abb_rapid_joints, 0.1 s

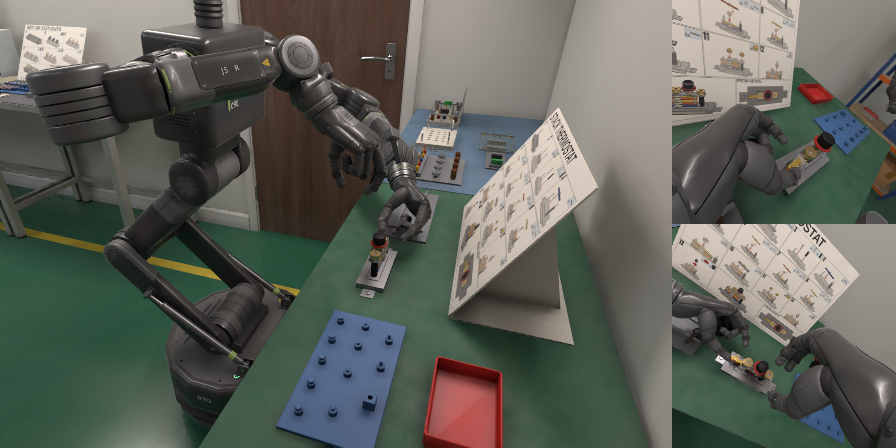R joints 115 72 -100 123 70 -72 56, 460 -298 181, 1 0 -100, 100 -3 1, 34, tips 15 23 124, 24 71 126, 6 72 126, -10 40 66, -22 39 59. L joints 68 4 -81 65 93 -19 41, 526 -232 57, -31 -82 -47, -93 36 0, 22, tips 15 -21 124, 15 -72 125, 6 -44 73, -10 -39 63, -22 -41 57. Torso joints 254. Base. Camera 627 -962 491, -25 83 -50, 95 30 1
T_ROB_R: MoveAbsJ [114.5,71.7,-100.1,122.6,69.7,-72.1,56.0], vmax, fine, tool0;
T_ROB_R: g_MoveTo 34.0;
T_ROB_R: Set_thumb [15.0,22.6,124.0];
T_ROB_R: Set_index [24.2,71.4,125.9];
T_ROB_R: Set_middle [6.0,71.6,125.5];
T_ROB_R: Set_ring [-10.2,39.7,65.9];
T_ROB_R: Set_little [-21.6,39.4,59.2];
T_ROB_L: MoveAbsJ [68.5,4.2,-81.5,65.5,93.1,-19.4,40.6], vmax, fine, tool0;
T_ROB_L: g_MoveTo 21.9;
T_ROB_L: Set_thumb [15.4,-21.1,124.4];
T_ROB_L: Set_index [15.0,-72.2,125.3];
T_ROB_L: Set_middle [5.9,-43.8,73.2];
T_ROB_L: Set_ring [-9.8,-39.5,63.4];
T_ROB_L: Set_little [-21.9,-40.8,57.1];
Set_torso [254.1];
Set_base [0.0,0.0,0.0];

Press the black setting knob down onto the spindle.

T_ROB_R: MoveAbsJ [114.7,71.7,-99.9,122.5,70.2,-72.4,55.7], vmax, fine, tool0;
T_ROB_R: g_MoveTo 34.3;
T_ROB_R: Set_thumb [14.9,22.4,123.8];
T_ROB_R: Set_index [24.0,72.2,125.7];
T_ROB_R: Set_middle [6.0,71.2,125.4];
T_ROB_R: Set_ring [-9.9,39.8,65.6];
T_ROB_R: Set_little [-21.4,39.8,59.1];
T_ROB_L: MoveAbsJ [71.3,8.9,-79.5,69.8,94.6,-22.9,41.6], vmax, fine, tool0;
T_ROB_L: g_MoveTo 21.7;
T_ROB_L: Set_thumb [15.6,-21.0,124.4];
T_ROB_L: Set_index [14.9,-71.9,125.6];
T_ROB_L: Set_middle [5.8,-43.9,73.7];
T_ROB_L: Set_ring [-9.8,-39.4,65.4];
T_ROB_L: Set_little [-21.9,-40.3,58.2];
Set_base [-0.2,0.1,0.0];
